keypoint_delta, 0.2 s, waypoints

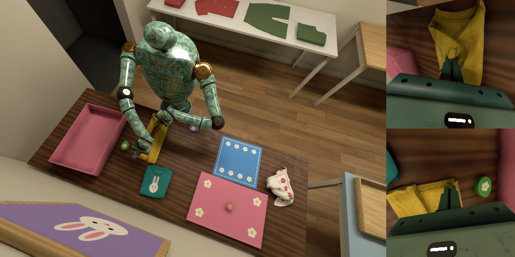R -316 1085 318, -42 90 -10, -89 -39 24, 3. L -194 1061 544, -46 87 17, 71 48 -52, 3. Base. Camera 1124, 4 90 42, 100 -5 0

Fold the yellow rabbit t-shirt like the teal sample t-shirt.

R504503500490496501498499498 L505508499493495503500499499 B500500500
